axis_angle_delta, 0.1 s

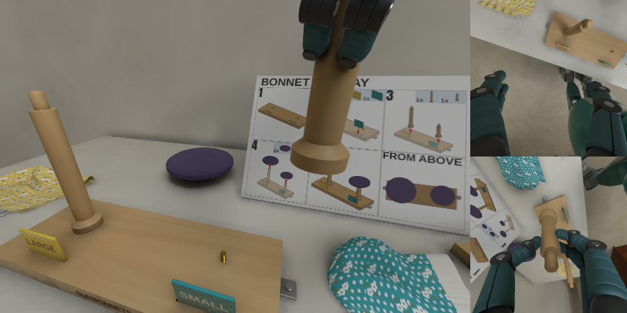R 343 -70 289, 13 20 -97, -83 56 0, 18, tips 0 -18 145, 12 18 146, -12 16 147. L 351 344 353, 0 0 -100, 1 -100 0, 126, tips 0 75 145, 12 -74 147, -12 -74 147. Base. Head 0 23. Camera 200 0 265, 92 0 -40, 0 -100 0

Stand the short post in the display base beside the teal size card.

right position: 1.8 4.0 -3.1; rotation: 0.17 0.07 0.98 1.0; gripper: 0.3; thumb: 0.0 2.3 -1.0; index: 0.0 -1.8 -0.7; middle: 0.0 -1.9 -0.7
left position: 0.0 0.0 0.0; rotation: -0.79 0.61 -0.05 0.1
base: 0.0 0.0 0.0
